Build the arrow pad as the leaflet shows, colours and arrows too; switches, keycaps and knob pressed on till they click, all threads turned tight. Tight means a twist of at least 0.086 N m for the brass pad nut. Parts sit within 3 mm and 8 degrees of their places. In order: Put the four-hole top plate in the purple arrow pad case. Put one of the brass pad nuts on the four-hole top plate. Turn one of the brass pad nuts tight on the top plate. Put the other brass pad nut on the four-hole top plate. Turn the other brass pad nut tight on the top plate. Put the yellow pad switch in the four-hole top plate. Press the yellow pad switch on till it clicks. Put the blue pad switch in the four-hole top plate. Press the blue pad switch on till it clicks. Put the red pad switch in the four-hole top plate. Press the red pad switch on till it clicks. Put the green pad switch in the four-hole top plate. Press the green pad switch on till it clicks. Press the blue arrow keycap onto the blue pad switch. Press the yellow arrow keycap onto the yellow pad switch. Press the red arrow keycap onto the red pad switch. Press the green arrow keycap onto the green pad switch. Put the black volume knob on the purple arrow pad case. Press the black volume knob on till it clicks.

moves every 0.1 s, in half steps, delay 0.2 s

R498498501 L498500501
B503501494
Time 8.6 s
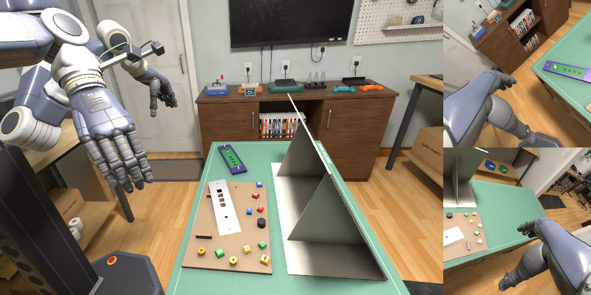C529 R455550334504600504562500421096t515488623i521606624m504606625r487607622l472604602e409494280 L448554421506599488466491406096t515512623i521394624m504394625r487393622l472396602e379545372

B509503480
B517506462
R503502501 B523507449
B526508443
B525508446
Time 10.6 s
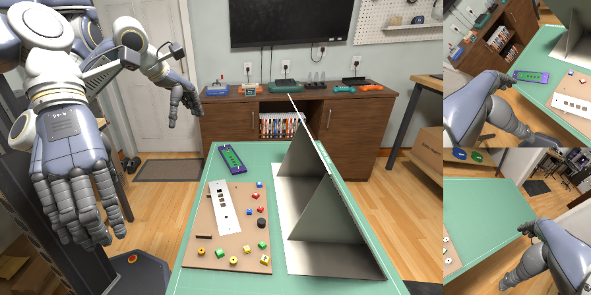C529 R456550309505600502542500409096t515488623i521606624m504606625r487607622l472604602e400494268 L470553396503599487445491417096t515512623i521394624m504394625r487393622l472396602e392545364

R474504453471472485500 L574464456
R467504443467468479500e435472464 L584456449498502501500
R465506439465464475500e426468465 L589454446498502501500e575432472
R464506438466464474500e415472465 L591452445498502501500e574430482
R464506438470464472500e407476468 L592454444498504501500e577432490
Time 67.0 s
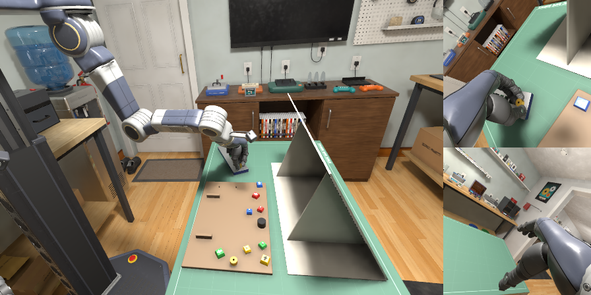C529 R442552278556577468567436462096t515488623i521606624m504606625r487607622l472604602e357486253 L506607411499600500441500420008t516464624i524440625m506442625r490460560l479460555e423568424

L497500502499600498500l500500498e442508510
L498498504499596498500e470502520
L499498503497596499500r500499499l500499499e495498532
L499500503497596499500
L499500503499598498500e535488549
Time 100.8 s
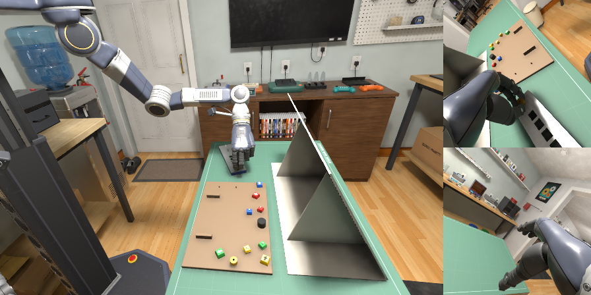C529 R442553278556577468567436462096t515488623i521606624m504606625r487607622l472604602e357486253 L506606412500600500505500600004t516462623i525439626m505447623r490458557l478458551e436556450

L498498501500506500500t502492497i497512496m500498500
L498498501500516500500t503497499i498510497m500497501
L498498501500524500500t504497499m500496502
L499498503500526500500t504496499i497513496r500499500
L499498503500520500500t503492498m500501500
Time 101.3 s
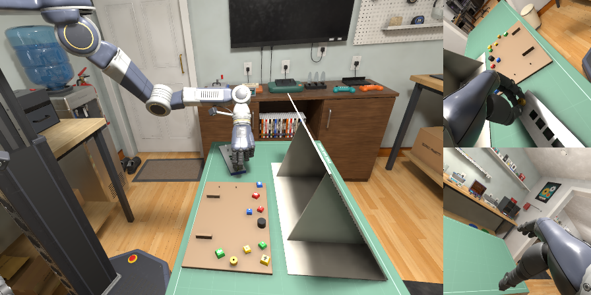C529 R442552277556577468567436462096t515488623i521606624m504606625r487607622l472604602e357486253 L506606411500600500510500600004t512461623i525439626m506446623r490457556l478458551e438555450

Lt503490497i497513495m500506497
Lt503488496
Lt503489496
L497498502i497513495m500501499
Lt502494498i498507498
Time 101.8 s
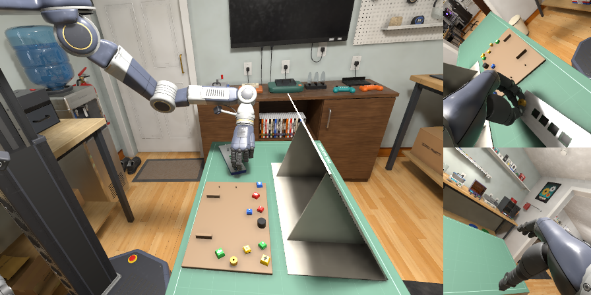C529 R442553277556577468567436462096t515488623i521606624m504606625r487607622l472604602e357486253 L506606412499600500523500597004t513463623i524440626m506447623r490457556l478458551e442552450

Lt500500501i500501500m500500501
Lt500502500i500499500m500498500
Lt500503500i500498500m500497500
Lt500504500i500497500m500496500
Lt501505500i500495499m500492501r500501502l500501501
Li500497499m500490501r500500504l500500503
Lt501503500i499499499m500493501r500501504l500501503
Lt501502501m500497501l501502506
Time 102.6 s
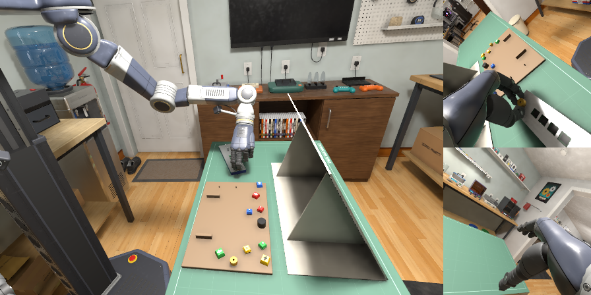C529 R442552278556577468567436462096t515488623i521606624m504606625r487607622l472604602e357486253 L506606412499600500523500597014t513468624i524436626m506442624r490457556l478458551e441553450

Lr500503504
Li500501500r500502504l500500503
L498494501r500501504l500500502
L498486497
L497476492499496498500r500500502
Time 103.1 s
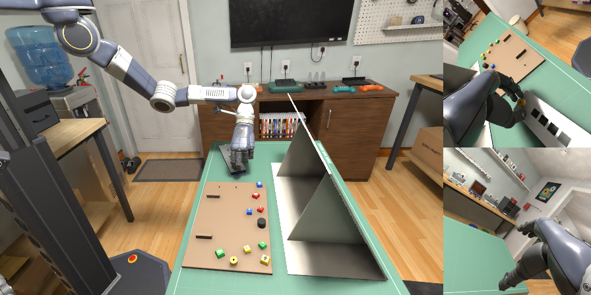C529 R442552278556577468567436462096t515488623i521606624m504606625r487607622l472604602e357486253 L506606412499600500523500597021t515471625i524435625m506435625r490460563l479461558e441553450

L495472477500486500500
L491474451500470500500
L489482421500454500500e465530483
L488490398502440499500e455538472
L486496385502432499500e455542460
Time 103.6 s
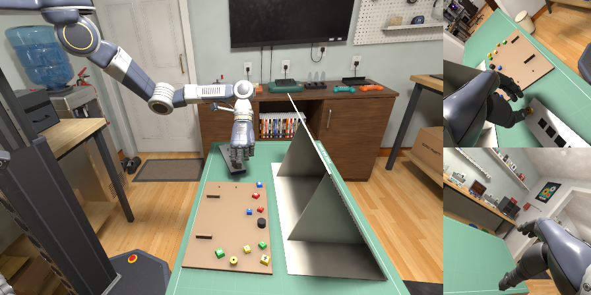C529 R442552278556577468567436462096t515488623i521606624m504606625r487607622l472604602e357486253 L505601406500600500512500599021t515471625i524435625m506435625r490460566l478461559e439555449

L485498378499430498500e459538453
L485498378499430498500
L483500380499430498500
L484500381499430498500
L485500383499430498500
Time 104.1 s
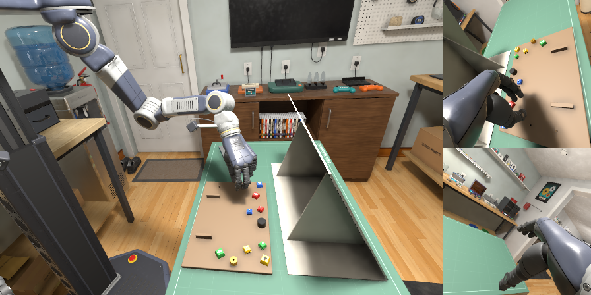C529 R442552277556577468567436462096t515488623i521606624m504606625r487607622l472604602e357486253 L502600375499600501452499588021t515471625i524435625m506435625r490460566l478461559e428565438

L486500385500430500500
L487500382502430499500
L487500386501432497500
L488502398501440497500
L490502420499452498500e533458409
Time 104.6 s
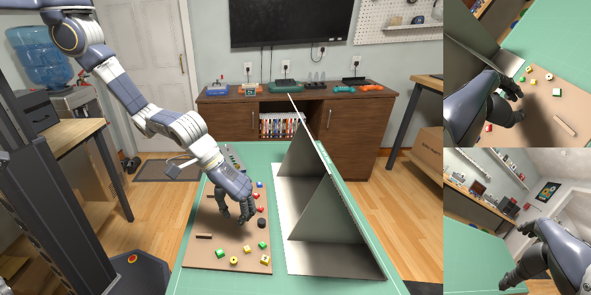C529 R442552277556577468567436462096t515488623i521606624m504606625r487607622l472604602e357486253 L498600343499600501409498541021t515471625i524435625m506435625r490460566l478461559e435563420

L492502452499470498500e520470439
L495502482499486498500e506484470
L498502497e502494489
hold
hold
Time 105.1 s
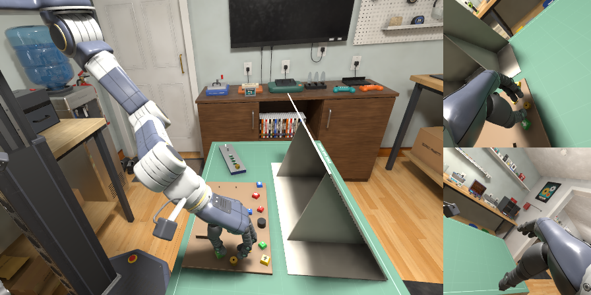C529 R442553277556577469567436462096t515488623i521606624m504606625r487607622l472604602e357486253 L496601325500600501400500504021t515471625i524435625m506435625r490460566l478461559e442555400

hold
L498504501500498500500
L499512503
L501520504
L501526504
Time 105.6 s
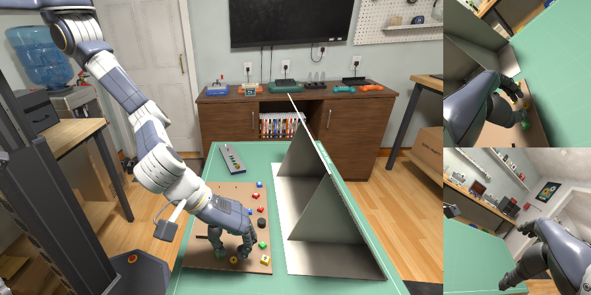C529 R442553277556577468567436462096t515488623i521606624m504606625r487607622l472604602e357486253 L496602324500600500400500504021t515471625i524435625m506435625r490460566l478461559e442555400

L499526503
L498522504
L498514504
L499508503
L498504501
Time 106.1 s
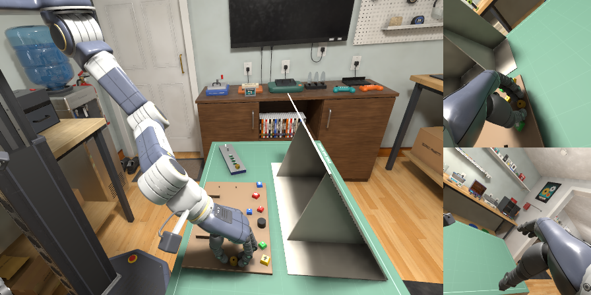C529 R442553277556577468567436462096t515488623i521606624m504606625r487607622l472604602e357486253 L497608325500600500400500503021t515471625i524435625m506435625r490460566l478461559e441556400

hold
Lt501500500
hold
Lt501495500i500504500m500504500
Lm500505500
Lt501494500i500505500m500505500
Lt501493499i500505500m500505500
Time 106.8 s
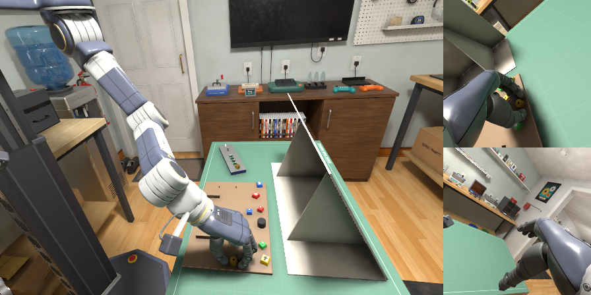C529 R442553277556577468567436462096t515488623i521606624m504606625r487607622l472604602e357486253 L497609325500600500400500503020t514471625i524436625m506436625r490460566l478461559e441556400

Li500501499m500501499
Lt502488497i499503499m500503499r500500498l501500499
Lt502484495i499505498m500505497r500500497l501500497
Li499506499m500506498r500500497
Li499507498r500500497l501500497
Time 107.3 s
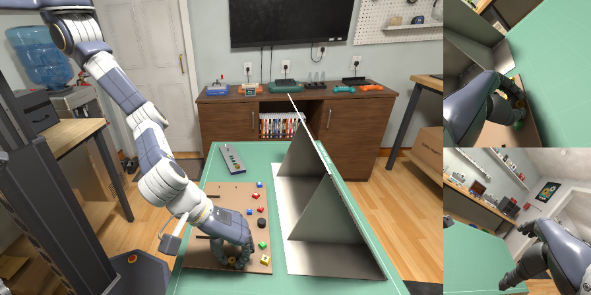C529 R442553277556577468567436462096t515488623i521606624m504606625r487607622l472604602e357486253 L496609324500600500400500504011t514467625i524441625m506442625r490460566l479461559e441556399

Lr500500497
Lr500500497l500500498
L499494506r500500497l500500498
L499486506
L499472506r500499497l500499498
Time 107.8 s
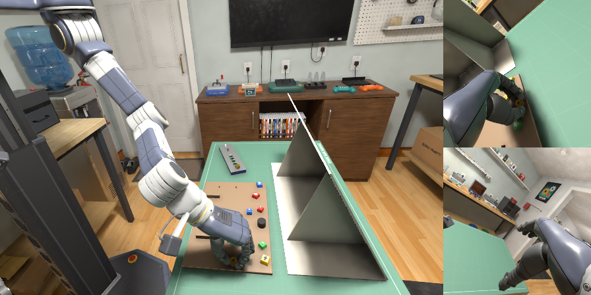C529 R442553277556577468567436462096t515488623i521606624m504606625r487607622l472604602e357486253 L497609324500600500400500503008t514465624i524442625m507442625r490460561l479461555e441556399

L499462513498496501500
L498464537500484500500
L498472566500472500500t501489497r499499499l500499499
L499484594500458500500
L500494617500448500500
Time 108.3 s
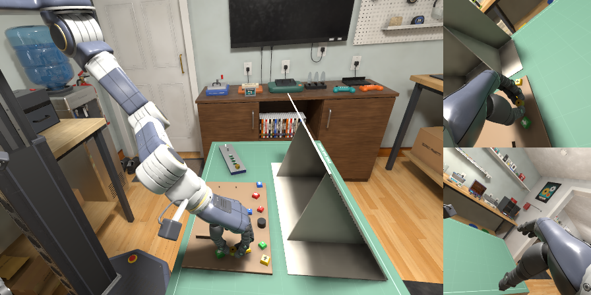C529 R442553277556577468567436462096t515488623i521606624m504606625r487607622l472604602e357486253 L497602328500600500400500498007t514464624i524442625m507442625r491459557l479460552e440557402

L498498628500444500500m499506497r500498499l500499499e475524545
L497500629500442500500
L498500628502442499500
L498500628503442501500
L498500628501442502500
